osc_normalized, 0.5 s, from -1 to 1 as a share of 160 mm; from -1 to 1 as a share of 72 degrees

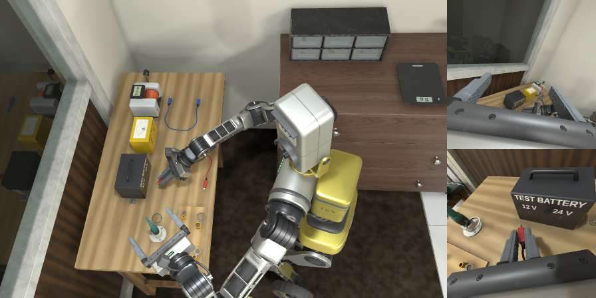R 545 110 75, 56 59 -58, 73 -69 0, 13. L 359 377 454, 87 -48 -7, -47 -88 10, 110. Base. Camera -36 609 1503, 25 -43 -87, -92 -37 -8

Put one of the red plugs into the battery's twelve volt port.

[0.037, 0.083, -0.105, 0.002, -0.002, -0.320, 1.00, 0.000, 0.000, 0.000, 0.000, 0.000, 0.000, -1.00, 0.000, 0.000, 0.000]
